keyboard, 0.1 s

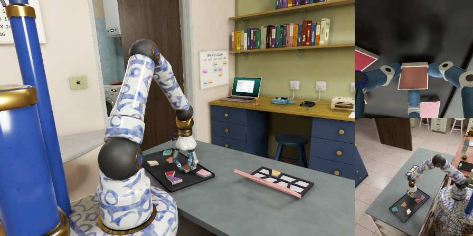R 16 480 984, 0 100 1, 98 0 18, 38, tips 0 -27 147, 24 15 146, -22 13 145. Base. Camera 506, -1 25 97, 100 6 0

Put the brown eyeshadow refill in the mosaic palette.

> d9 r7 s3 e2 x15
